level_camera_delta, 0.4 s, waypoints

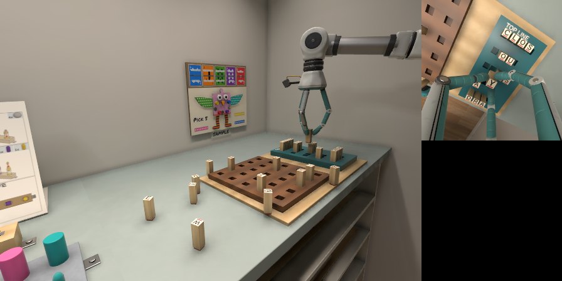R 340 146 696, 0 100 0, 78 0 63, 15, tips 0 -13 199, 12 6 199, -13 6 200. Base. Camera 258, -1 23 97, 100 5 0

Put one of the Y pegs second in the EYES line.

R502519502499502497486t500502500i494499498m507498498 B500500500
